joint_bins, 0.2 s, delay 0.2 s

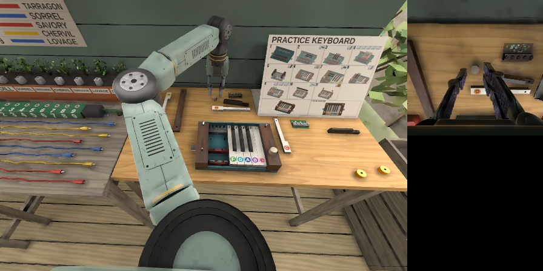R joints -34 99 87 71 82 96 -38, 843 -26 49, 0 0 -100, 0 -100 0, 35. Torso joints 573. Base. Camera 231 3 496, 62 3 -78, 4 -100 0

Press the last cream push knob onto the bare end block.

128 126 129 129 129 126 128 74 128 128 128 128
